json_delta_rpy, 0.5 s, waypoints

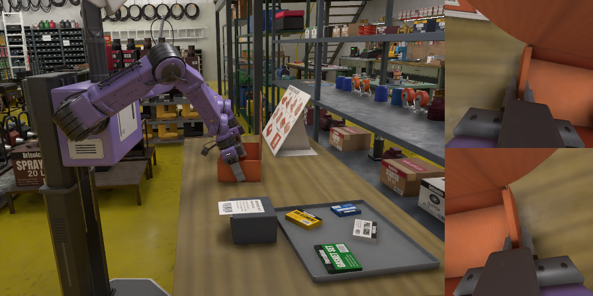R 514 19 21, 36 -1 -93, -3 -100 0, 13. L 522 254 37, 38 -1 -92, -3 -100 0, 13. Base. Camera 526 -1191 486, -6 96 -28, 100 5 -3

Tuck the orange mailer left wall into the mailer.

{"right": {"position": {"x": 1.3, "y": -0.3, "z": -3.1}, "rotation": {"roll": -0.5, "pitch": -0.7, "yaw": -0.3}, "grip": 0.04}, "left": {"position": {"x": 0.2, "y": -0.1, "z": -13.9}, "rotation": {"roll": 0.0, "pitch": 0.2, "yaw": -0.1}, "grip": 0.11}}
